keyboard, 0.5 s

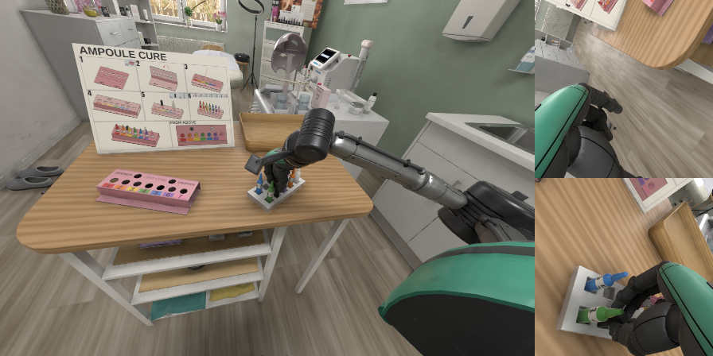R 69 326 357, 21 98 5, -47 5 88, 10, tips 15 35 124, 24 60 125, 6 60 125, -10 40 65, -21 39 59. L -513 249 55, -34 94 3, -10 -1 -100, 61, tips 15 5 124, 15 -99 126, 6 -44 74, -10 -40 66, -21 -39 60. Base. Head -30 28. Camera 1198, 8 65 76, 99 -12 0

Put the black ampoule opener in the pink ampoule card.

R> r28 x10 index -1 -2 0 ring 0 0 -4 little 0 0 -3
